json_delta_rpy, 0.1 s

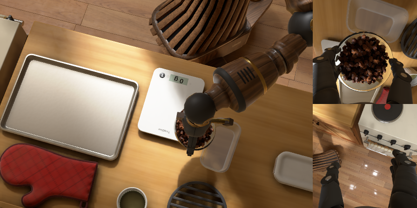R 693 -253 205, 15 41 -90, 94 -35 0, 126, tips 0 -75 145, 23 74 147, 0 74 147, -23 74 147. L 433 603 122, -4 -4 -100, 63 77 -5, 126, tips 0 73 145, 23 -66 147, 0 -75 146, -23 -60 147. Camera 683 845 1424, -14 -26 -96, -87 49 -1

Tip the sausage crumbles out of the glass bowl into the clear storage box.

{"right": {"position": {"x": -0.3, "y": -0.7, "z": 0.4}}, "left": {"position": {"x": -1.5, "y": 1.6, "z": -0.9}, "rotation": {"roll": -3.0, "pitch": -1.2, "yaw": 1.9}, "grip": 0.91}}
